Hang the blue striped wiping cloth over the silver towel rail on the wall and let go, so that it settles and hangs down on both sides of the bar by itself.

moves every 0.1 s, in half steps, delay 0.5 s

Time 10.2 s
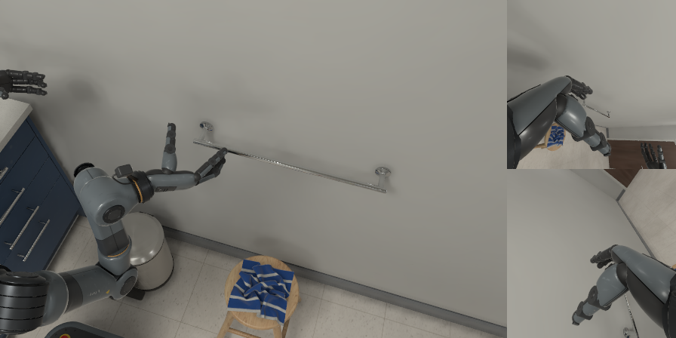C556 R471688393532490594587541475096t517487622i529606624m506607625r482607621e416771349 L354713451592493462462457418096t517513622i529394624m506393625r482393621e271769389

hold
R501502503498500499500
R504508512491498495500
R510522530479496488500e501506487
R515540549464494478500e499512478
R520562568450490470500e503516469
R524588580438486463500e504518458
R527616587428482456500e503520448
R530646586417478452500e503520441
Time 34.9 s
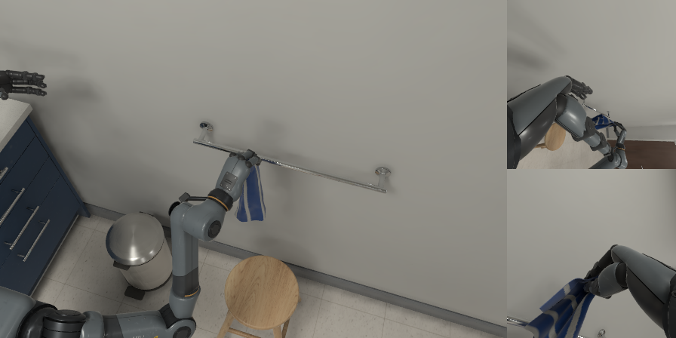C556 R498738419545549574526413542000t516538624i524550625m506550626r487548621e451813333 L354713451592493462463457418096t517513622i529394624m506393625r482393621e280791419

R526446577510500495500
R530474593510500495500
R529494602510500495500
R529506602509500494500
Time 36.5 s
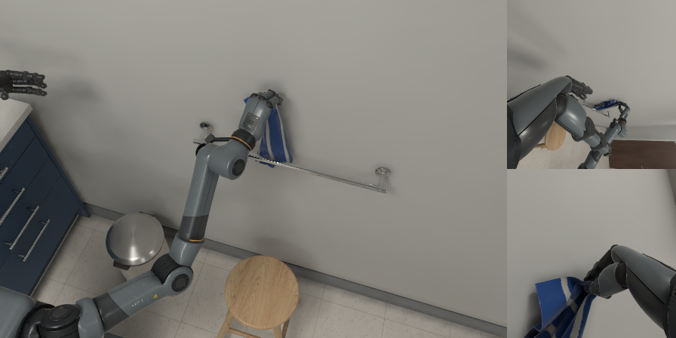C556 R511727458549536579519407531000t516538624i524550625m506550626r487548621e448794357 L354713451592493462462457418096t517513622i529394624m506393625r482393621e280790419

R474522419489500507500
R471516412486500508500
R472524415486498508500
R475538422485498510500
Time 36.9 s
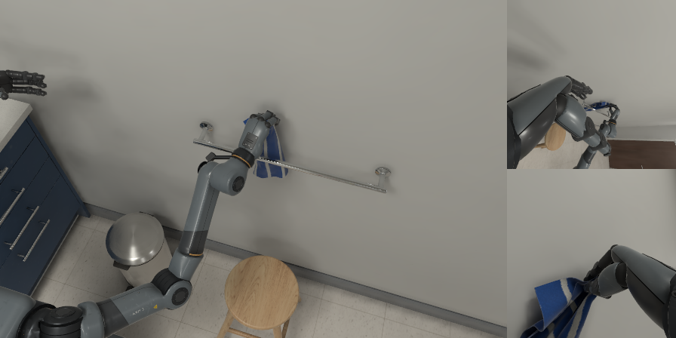C556 R510747456548541578521409535000t516538624i524550625m506550626r487548621e446807351 L354713451592493462463457418096t517513622i529394624m506393625r482393621e280790419

R478552428485500510500
R481564439485500510500
R485574451485500510500
R492580467486500508500
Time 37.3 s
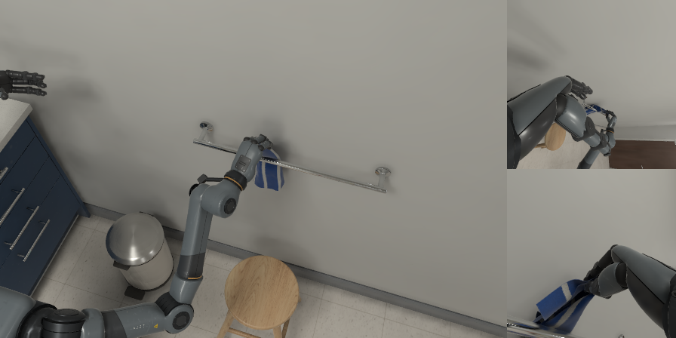C556 R505755440546549574526413542000t516538624i524550625m506550626r487548620e448815337 L354713451592493462462457418096t517513622i529394624m506393625r482393621e280790419

R496586484486500508500
R502586501486500508500
R504582512488500509500
R506574520489500507500
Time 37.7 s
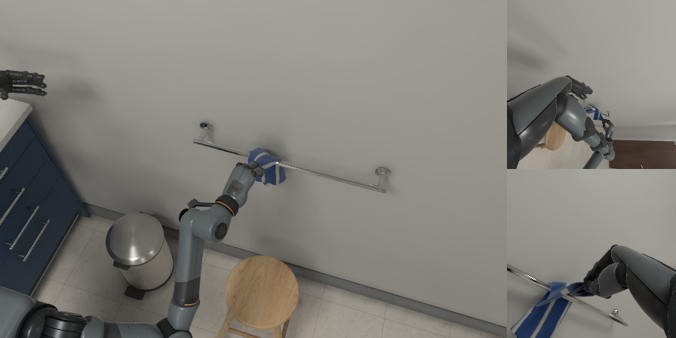C556 R500767424543559568531419550000t516538624i524550625m506550626r487548621e447822321 L354713451592493462462457418096t517513622i529394624m506393625r482393621e280791419

R508564526490500505500
R509556531490500505500
R511548532492500505500
R508536529495500504500
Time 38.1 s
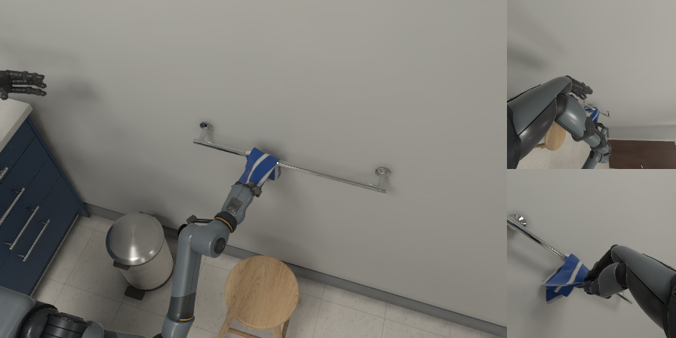C556 R499785420539568562536427558000t516538624i524550625m506550626r487548621e443828314 L354713451592493462462457418096t517513622i529394624m506393625r482393621e280790419

R506524520496500502500
R504510509
hold
hold
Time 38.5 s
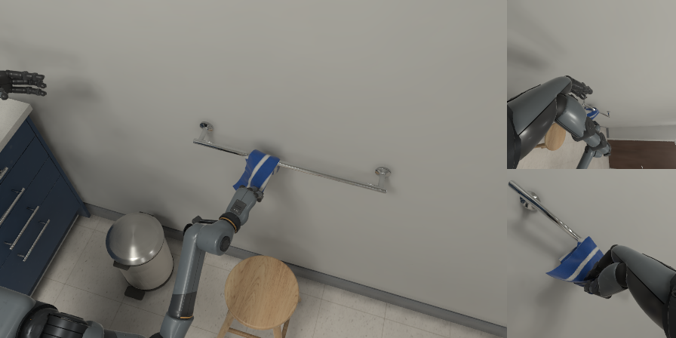C556 R501800426535574557539433563000t516538624i524550625m506550626r487548621e441829315 L354713451592493462463457418096t517513622i529394624m506393625r482393621e280790419

hold
hold
hold
hold
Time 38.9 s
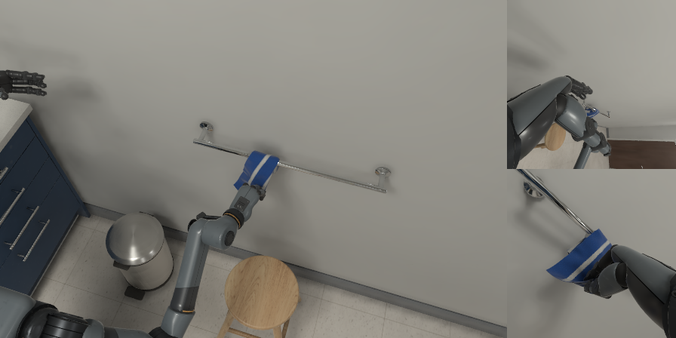C556 R502806430534577554540436565000t516538624i524550625m506550626r487548621e441829319 L354713451592493462463457418096t517513622i529394624m506393625r482393621e280790419

hold
hold
hold
hold
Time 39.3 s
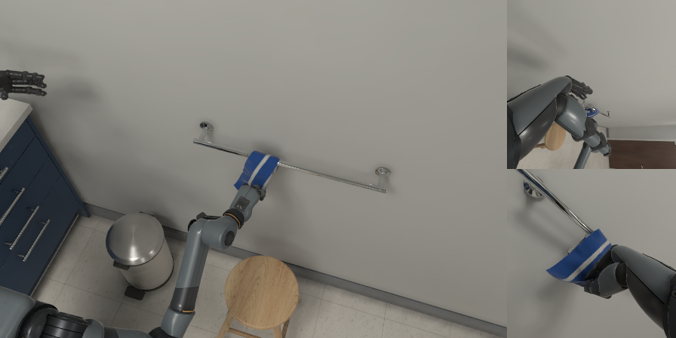C556 R502806430534577555540436565000t516538624i524550625m506550626r487548621e441829319 L354713451592493462463457418096t517513622i529394624m506393625r482393621e280790419

hold
R500502500
Rt504528488i499487495m500496497r499508503
R500502500t501493501i502519503m500525503r497529506
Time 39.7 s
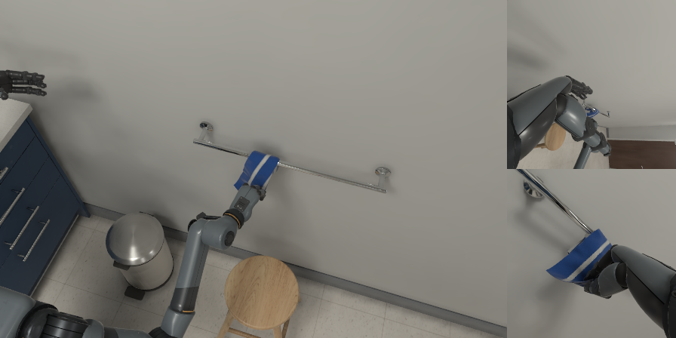C556 R502806430534577555540436565000t516538624i524550625m506550626r487548621e441829319 L354713451592493462463457418096t517513622i529394624m506393625r482393621e280790419

R500502500t501457500i504546502m500549501r496549502
Rt502448498i505550498m500550498r496547497
R498502499t501459495i503533496m500531496
R499502497t500482496i502516496m500513497r499513496
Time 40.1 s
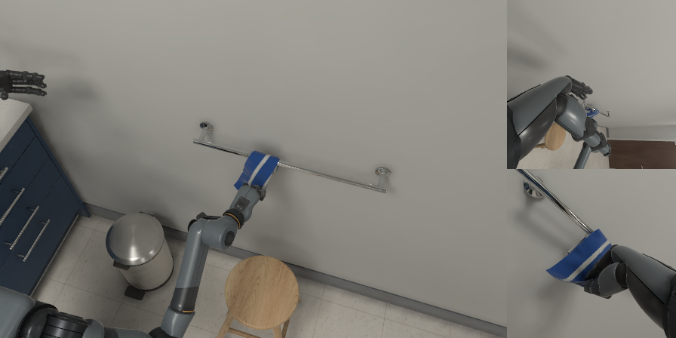C556 R502806430534577555540436565000t516538624i524550625m506550626r487548621e441829319 L354713451592493462463457418096t517513622i529394624m506393625r482393621e280790419

R499502495
R496502484
R492502471
R492502467
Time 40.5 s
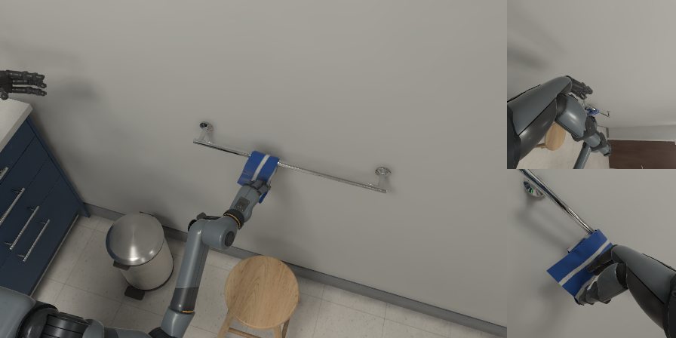C556 R502806430534577555540436565071t517505626i527590627m506594628r483594625e441829318 L354713451592493462463457418096t517513622i529394624m506393625r482393621e280791419

R495504462
R502508450
R510510438
R515510429
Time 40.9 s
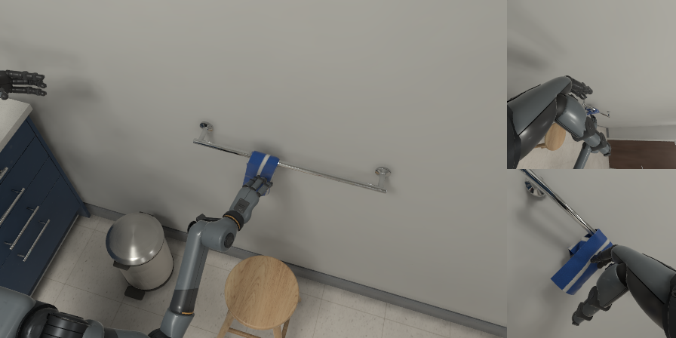C556 R502807429534577554540436565096t517487622i529606623m506607625r482607621e440830317 L354713451592493462463457418096t517513622i529394624m506393625r482393621e280791419

R517510430
R513508447
R508506467499498502500
R505504484
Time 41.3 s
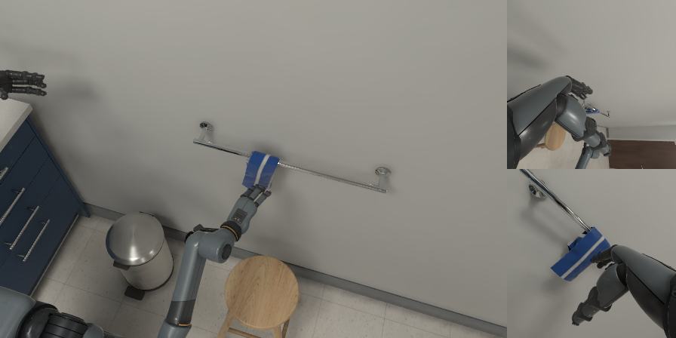C556 R501808420534577555540436565096t517487622i529606623m506607625r482607621e439832309 L354713451592493462462457418096t517513622i529394624m506393625r482393621e280790419

hold
hold
hold
hold
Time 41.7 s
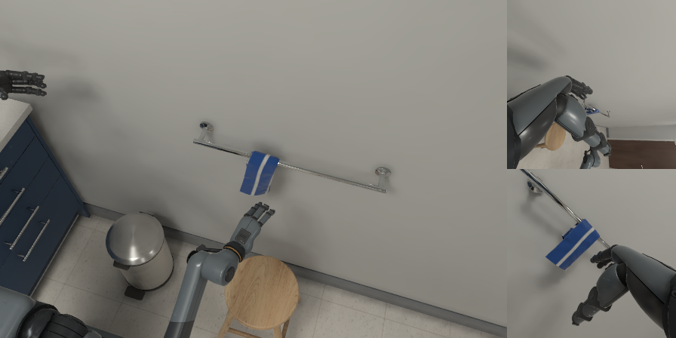C556 R504810405534576555540435565096t517487622i529606623m506607625r482607621e436831296 L354713451592493462462457418096t517513622i529394624m506393625r482393621e280791419

hold
hold
hold
hold
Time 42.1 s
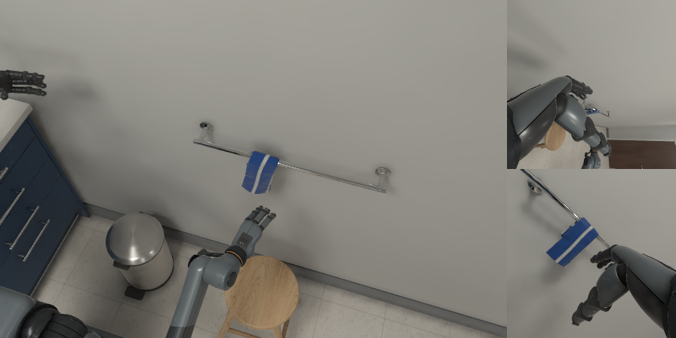C556 R505811403533577555540436566096t517487622i529606623m506607625r482607621e436831294 L354713451592493462463457418096t517513622i529394623m506393625r482393621e280791419

hold
hold
hold
hold
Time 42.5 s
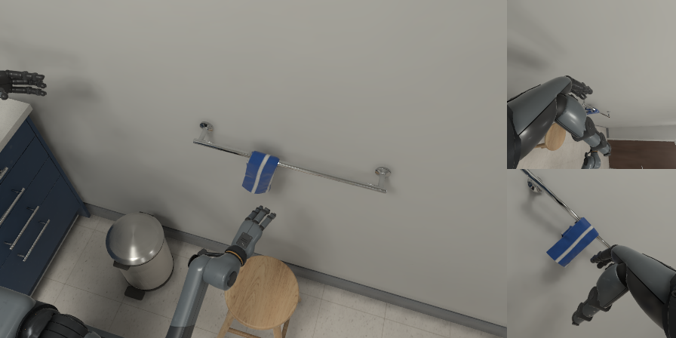C556 R505811403533577554540436566096t517487622i529606623m506607625r482607621e436831294 L354713451592493462463457418096t517513622i529394624m506393625r482393621e280791419

hold
hold
hold
hold
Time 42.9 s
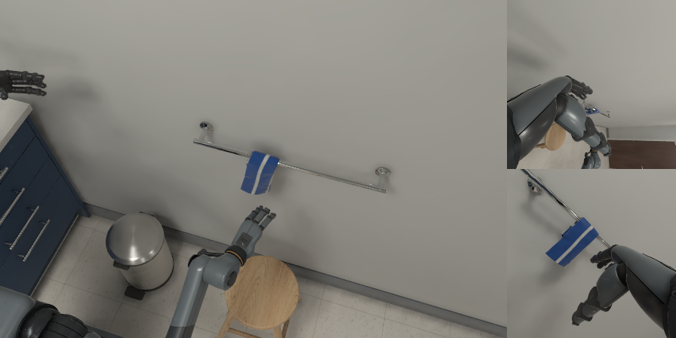C556 R505811403533577554540436566096t517487622i529606623m506607625r482607621e436831294 L354713451592493462463457418096t517513622i529394624m506393625r482393621e279791419

hold
hold
hold
hold
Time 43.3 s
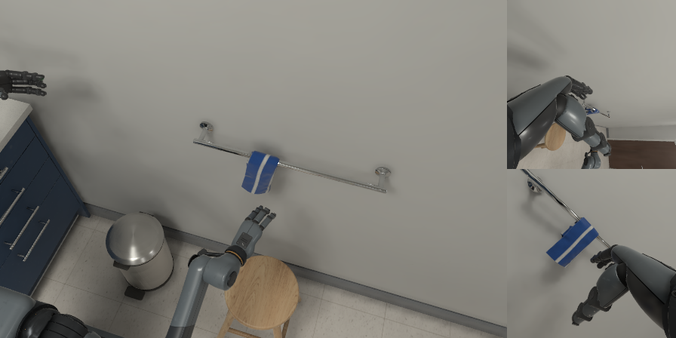C556 R505811403533577554540436566096t517487622i529606623m506607625r482607621e436831294 L354713451592493462463457418096t517513622i529394624m506393625r482393621e280791419

hold
hold
hold
hold
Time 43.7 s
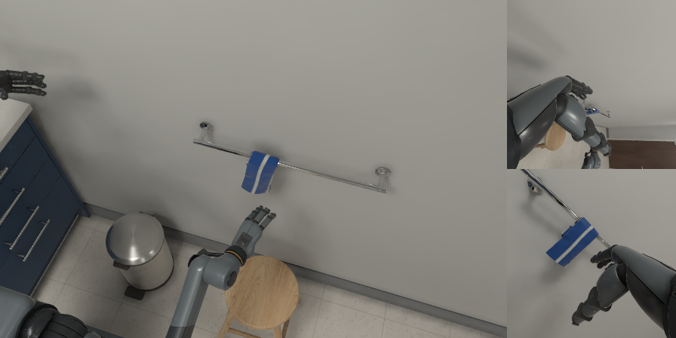C556 R505811403533577554540436566096t517487622i529606623m506607625r482607621e436831294 L354713451592493462463457418096t517513622i529394624m506393625r482393621e280791419

hold
hold
hold
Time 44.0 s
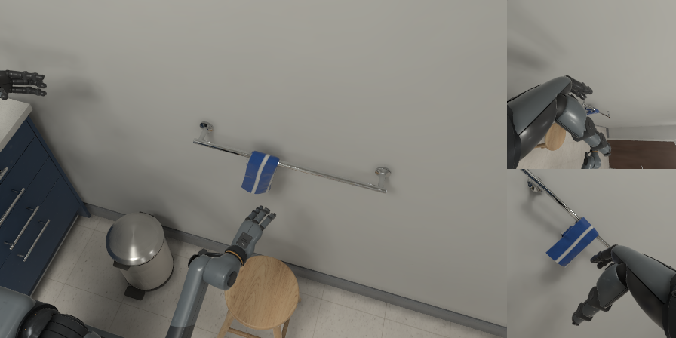C556 R505811403533577554540436566096t517487622i529606623m506607625r482607621e436831294 L354713451592493462463457418096t517513622i529394623m506393625r482393621e280791419

hold
hold
hold
hold
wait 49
done
